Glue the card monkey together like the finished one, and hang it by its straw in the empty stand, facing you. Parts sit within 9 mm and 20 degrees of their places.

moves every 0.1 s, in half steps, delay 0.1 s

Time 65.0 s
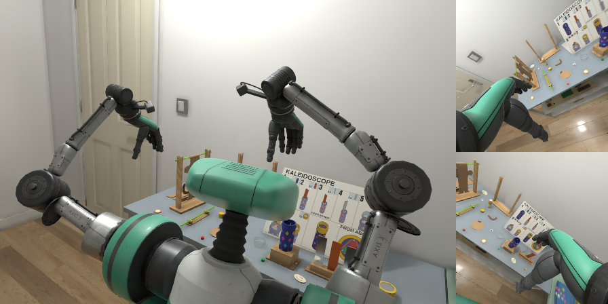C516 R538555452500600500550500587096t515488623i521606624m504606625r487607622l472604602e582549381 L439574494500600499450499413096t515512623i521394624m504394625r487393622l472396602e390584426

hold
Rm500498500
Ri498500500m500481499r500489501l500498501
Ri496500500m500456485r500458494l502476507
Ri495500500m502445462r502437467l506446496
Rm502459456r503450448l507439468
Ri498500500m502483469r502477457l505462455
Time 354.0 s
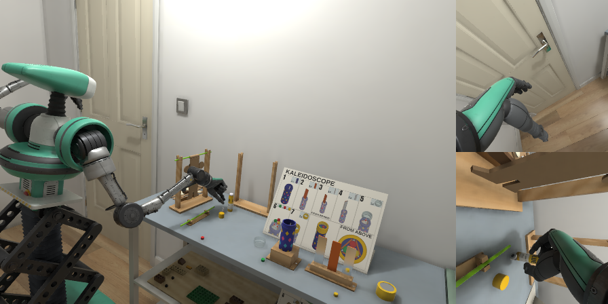C516 R505656582564577491513500599013t515527624i515566625m507543573r490540565l479539559e416641507 L285574677500600499443499418096t515512623i521394624m504394625r487393622l472396602e221564601

R502518500
R500510500
R500504500
hold
hold
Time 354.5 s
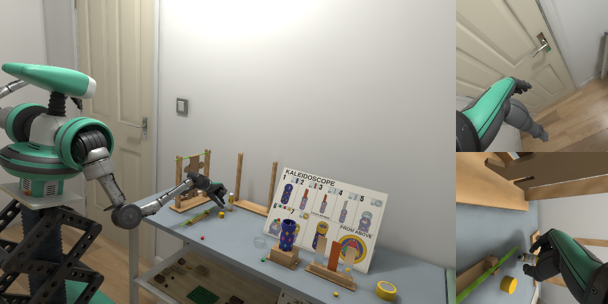C516 R505660582564577491513500599016t515525624i515568625m506543574r490540566l478539559e415642507 L285574677500600499443499418096t515512623i521394624m504394625r487393622l472396602e221564601

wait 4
R500502498
R497504496
R497508494
R497510496e490506502
R500512498
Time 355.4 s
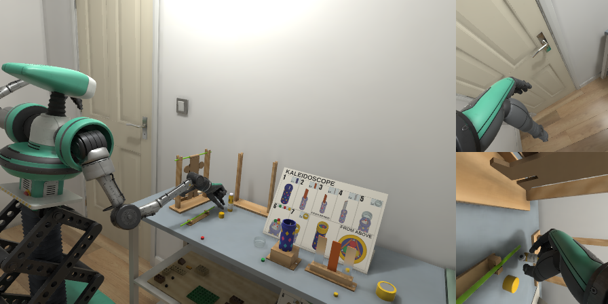C516 R505662581564576491513500599016t515525624i515568625m506543574r490540566l478539559e414642506 L285574677500600499443499418096t515512623i521394624m504394625r487393622l472396602e221564601

R500510500
R500510500
R500512500
R500512500
R500508500
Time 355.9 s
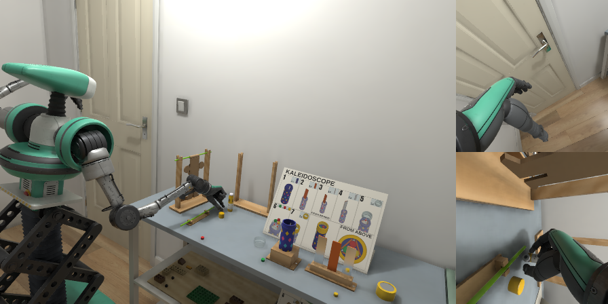C516 R505665581564577491513500599016t515525624i515568625m506543574r490540566l478539559e413643506 L285574677500600499443499418096t515512623i521394624m504394625r487393622l472396602e221564601

R500506500
R500504500
R500504500
hold
R500502500
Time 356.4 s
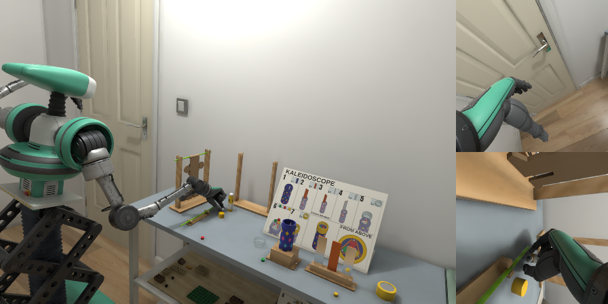C516 R505666581564577491513500599016t515525624i515568625m506543574r490540566l478539559e413643506 L285574677500600499443499418096t515512623i521394624m504394625r487393622l472396602e221564601

R500502500
hold
R500502500
R500502500
R500502500
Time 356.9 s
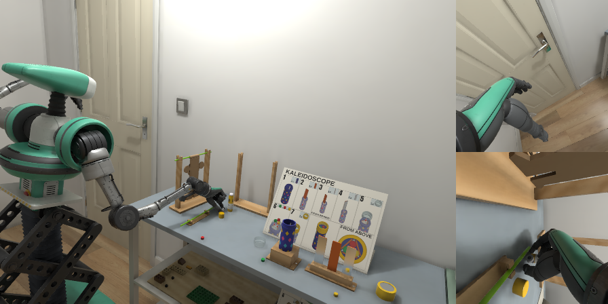C516 R505667582564576492513500599016t515525624i515568625m506543574r490540566l478539559e413643506 L285574677500600499443499418096t515512623i521394624m504394625r487393622l472396602e221564601

R500504500
R500500500
Ri499500500
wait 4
R500496500
R500494500t500501500
R500494500
hold
